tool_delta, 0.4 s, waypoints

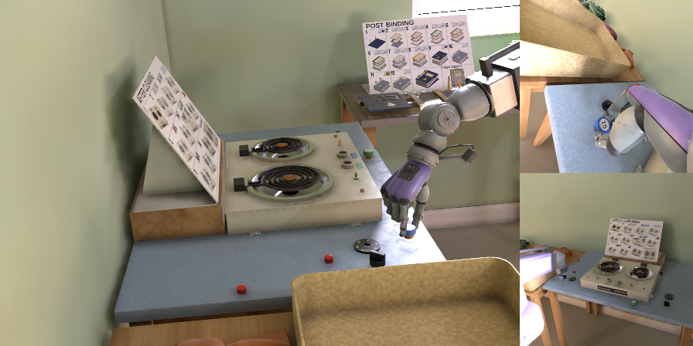R 258 608 1090, 0 100 0, -77 0 -64, 8, tips 15 26 121, 16 64 123, 7 32 71, -8 28 66, -17 31 57. Base. Camera 662, -3 39 92, 100 8 0

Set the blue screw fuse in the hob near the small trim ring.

R415454463501500466492t501514496i502487497m500501499r500500497l500500501 B500500500
